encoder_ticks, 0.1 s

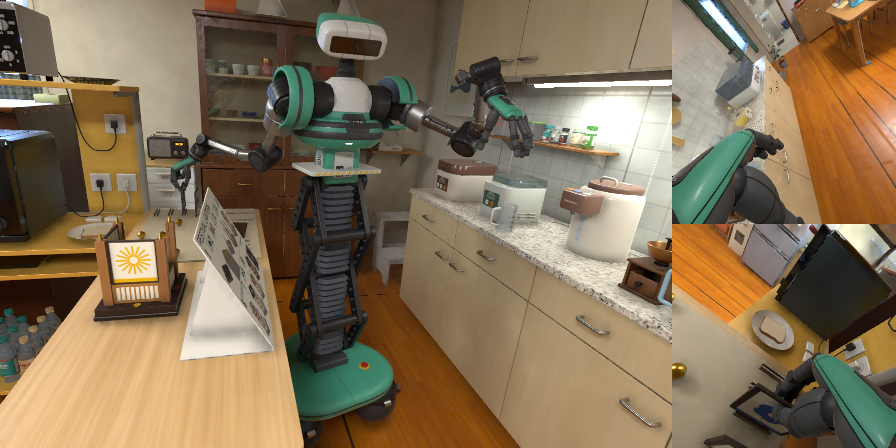R joints -37 -2 145 68 48 -72 -47, -485 -494 969, -1 0 -100, -25 -97 1, 0, tips 15 39 124, 24 54 126, 7 54 125, -10 40 62, -21 40 56. L joints 62 33 -35 103 41 -103 37, 535 167 1268, 0 0 -100, -100 0 0, 96, tips 15 12 123, 21 -106 124, 4 -106 125, -13 -107 122, -28 -104 102. Torso joints 435. Base. Camera 1201 -677 1367, -83 46 -32, 47 88 6
1627,2025,3703,2823,2595,1231,1515,0,15,39,124,24,54,126,7,54,125,-10,40,62,-21,40,56,2748,2419,1648,3217,2515,876,2474,96,15,12,123,21,-106,124,4,-106,125,-13,-107,122,-28,-104,102,435,0,0,2048

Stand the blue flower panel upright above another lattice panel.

1618,2029,3719,2857,2585,1188,1539,0,16,52,119,22,46,123,6,48,122,-10,40,59,-21,40,54,2750,2418,1648,3217,2515,875,2474,96,15,12,123,21,-106,124,4,-106,125,-13,-107,122,-28,-104,102,434,0,0,2048
